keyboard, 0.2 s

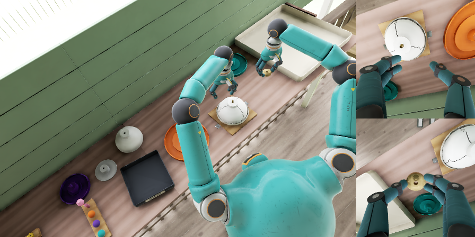R 284 867 789, -1 100 0, -97 -1 -25, 33, tips 0 -25 145, 12 25 147, -12 24 146. L 70 888 699, -1 100 0, -94 -1 -35, 58, tips 0 38 145, 12 -37 146, -12 -37 146. Base. Camera 2051, -13 83 54, 99 16 0

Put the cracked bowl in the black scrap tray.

R> d19 r2 w11 x15 L> d29 f14 s7 e1
